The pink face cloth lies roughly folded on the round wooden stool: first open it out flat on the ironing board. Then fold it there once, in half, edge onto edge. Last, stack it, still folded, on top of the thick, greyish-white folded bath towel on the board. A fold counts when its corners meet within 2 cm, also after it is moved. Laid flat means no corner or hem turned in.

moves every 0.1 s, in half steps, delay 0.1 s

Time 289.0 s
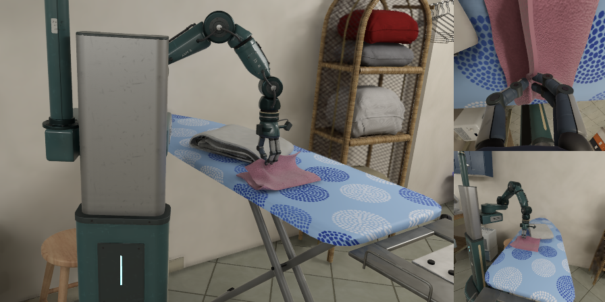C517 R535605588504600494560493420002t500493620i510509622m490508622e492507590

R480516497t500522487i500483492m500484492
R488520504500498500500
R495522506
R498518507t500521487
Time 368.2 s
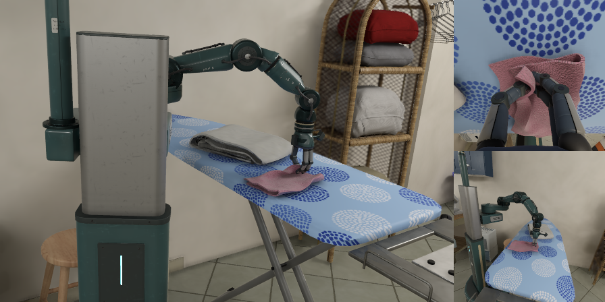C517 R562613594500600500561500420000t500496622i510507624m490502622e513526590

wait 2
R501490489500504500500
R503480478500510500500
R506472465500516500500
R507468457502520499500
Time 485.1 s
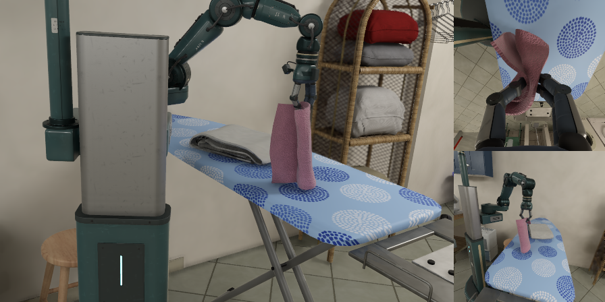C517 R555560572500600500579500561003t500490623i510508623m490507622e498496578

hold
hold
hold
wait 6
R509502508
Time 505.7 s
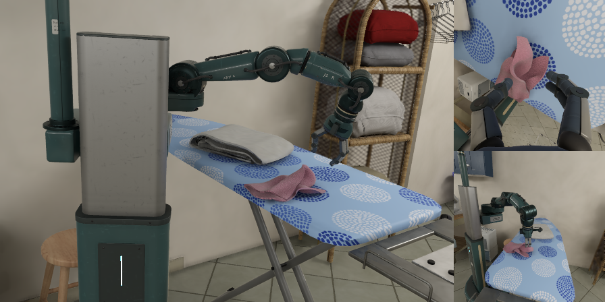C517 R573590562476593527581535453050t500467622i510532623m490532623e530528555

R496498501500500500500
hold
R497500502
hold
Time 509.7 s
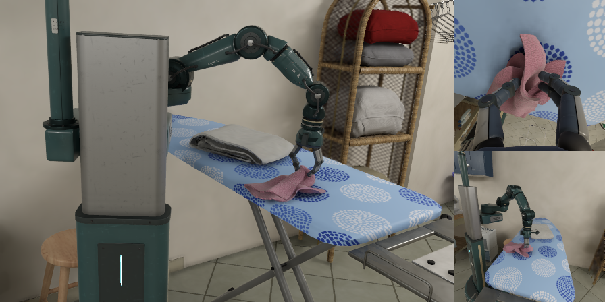C517 R562604570496600502585505448023t500481622i510518623m490518623e516516574

Rt500505500i500495500m500495500
Rt500505500i500495500m500495500
Rt500505500i500495500m500495500
Rt500505500i500495500m500495500
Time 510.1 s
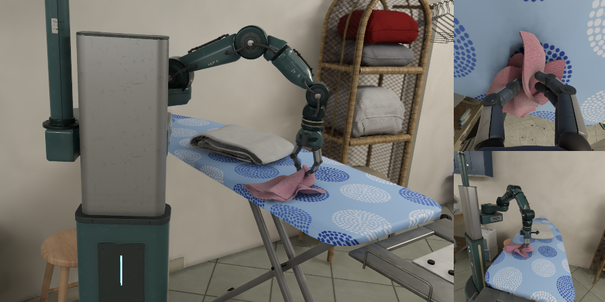C517 R562604570496600502585505448011t500487622i510513623m490513623e516516574

Rt500506498i500495498m500495498
Rt500517491i500486494m500486494
Rt500524485i500480490m500480490
Rt500519489i500485493m500484493
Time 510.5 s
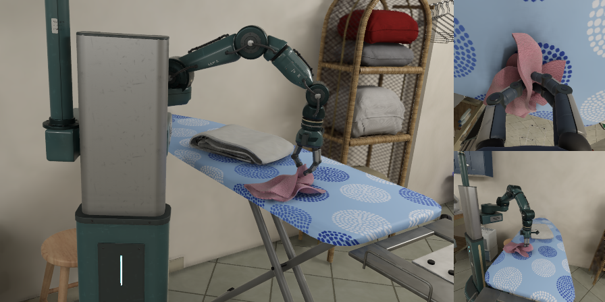C517 R562604570496600502585505448000t500493620i510507622m490508622e516516574

Rt500516491i500487494m500486494
Rt500514492i500489495m500487494
Rt500513493i500490496m500489495
Rt500512494i500491496
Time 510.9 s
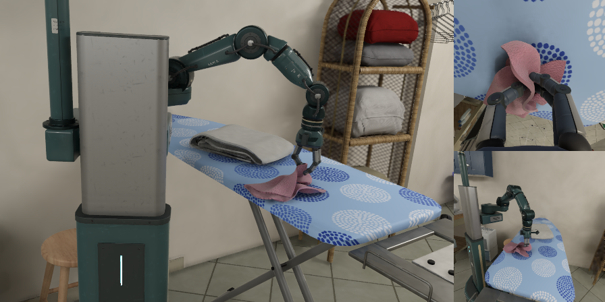C517 R562604570496600502585505448000t500494620i510506622m490507622e516516574

Rt500511494i500492496m500490496
Rt500510495i500492497m500491496
Ri500493497
Rt500509496m500492497
hold
Ri500494497
Rt500508496m500493497
Ri500495498
Rt500507497m500493498
Rm500494498
hold
Rt500506497i500496498
Rt500506498
Rt500505498i500496499m500495498
hold
Ri500497499
Rt500504499m500496499
Rt500503499i500498499
Rt500502499m500497499
Ri500499499
Rt500501500i500499500m500498500
R508496497499502498500m500499500
R521490491498504497500t500501500i500499500
R536486485496506495500
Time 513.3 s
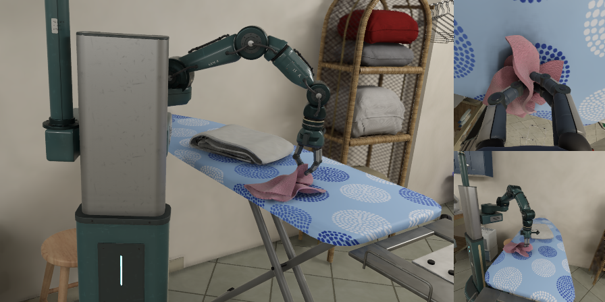C517 R564604569497600501585504447000t500493622i510507623m490508623e517516573

R550482479497506492500
R557482476495508491500
R558482473495508491500t500501500
R557486469497510490500t500500501
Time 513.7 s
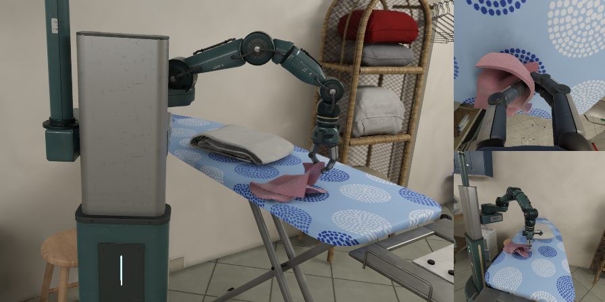C517 R575600565502600499582498443000t500493622i510507623m490508623e520519571

R556490464497510487500t500500501
R554496458501510484500t500501500
R550500457502510483500
R550502457501510484500i500499500
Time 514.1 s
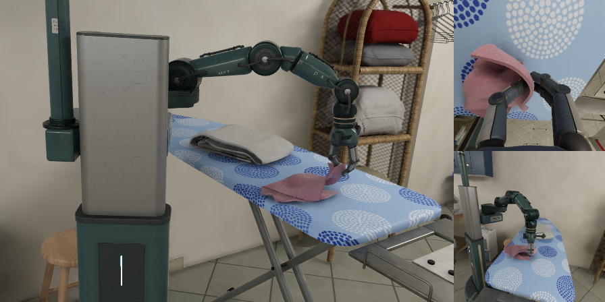C517 R589599555512599498576489436001t500492623i510507623m490508623e527526563

R548502458502510486500
R540502464503510488500
R529500472501506489500
R516500485500504493500
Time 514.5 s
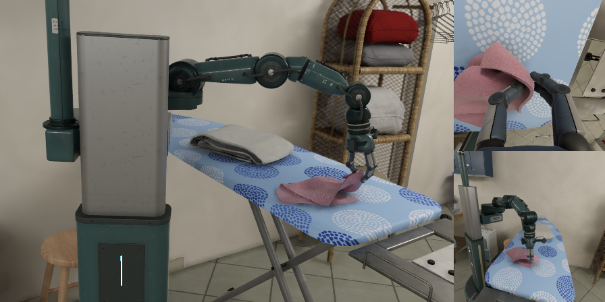C517 R599600546521598498570483431001t500493623i510507623m490508623e530533557

R505500496500502497500
hold
hold
hold
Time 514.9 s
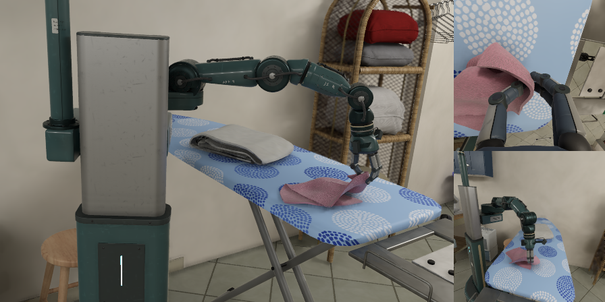C517 R600600546522598498570483430001t500493623i510507623m490508623e531534556

hold
hold
R495498504
hold
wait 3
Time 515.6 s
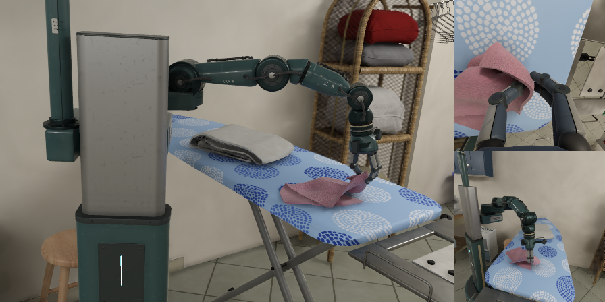C517 R599600546522598498570483430001t500493623i510507623m490508623e531534556

hold
R483498508499508506500
R468500517497516512500
R454502528496520518500
R444504533497524520500
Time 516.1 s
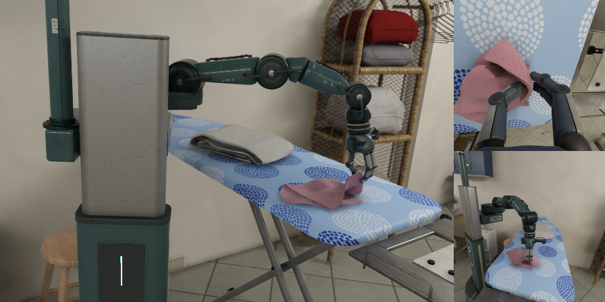C517 R594600549514599495564487424001t500492623i510507623m490508623e530532560

R440504534497522515500
R440504536497518510500
R439502539500514503500
R441504538500512500500
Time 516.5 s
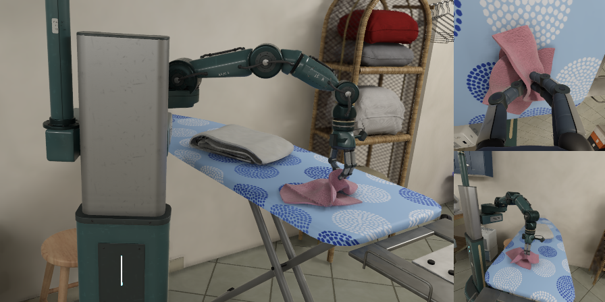C517 R581601557505600492553491416001t500492623i510507623m490508623e524524568

R441504538498514501500
R444504538498514501500
R445504540499510498500
R450504543
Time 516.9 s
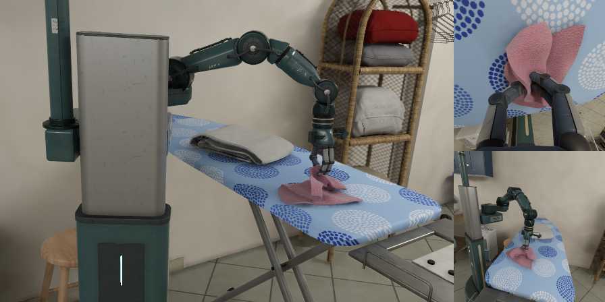C517 R569603565505599491545490411001t500492623i510507623m490508624e516518575

R465502552497494500500
R481502560497484500500
R496504566497474500500
R504504568497468500500
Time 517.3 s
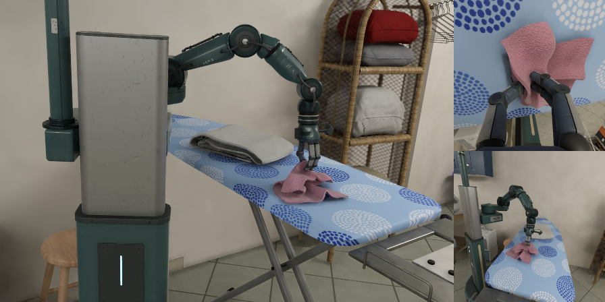C517 R564603578507599490554488417001t500492623i510507623m490508623e512516584

R509502567499466498500
R512502564499464498500
R521502560498464497500
R531504557499466496500
